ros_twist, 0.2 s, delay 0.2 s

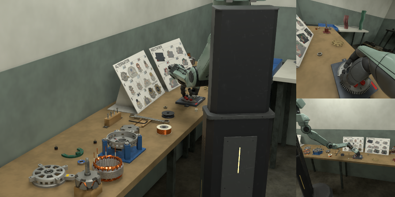R 838 33 39, 46 8 -89, 31 -95 8, 12, tips 19 34 148, 20 78 151, 8 52 89, -13 48 79. Base. Camera -1744 479 884, 95 -8 -32, -8 -100 0

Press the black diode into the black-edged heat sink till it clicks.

twist: {linear: {x: 0.001, y: 0.004, z: 0.027}, angular: {x: 0.23, y: 0.08, z: -0.02}}
gripper: {position: 0.004}
thumb: {thumb_x: 0.000, thumb_y: 0.009, thumb_z: 0.000}
index: {index_x: 0.000, index_y: -0.006, index_z: 0.003}
middle: {middle_x: 0.000, middle_y: 0.000, middle_z: 0.000}
ring: {ring_x: 0.000, ring_y: 0.000, ring_z: 0.000}
cmd_vel: {linear: {x: 0.000, y: 0.000}, angular: {z: 0.00}}
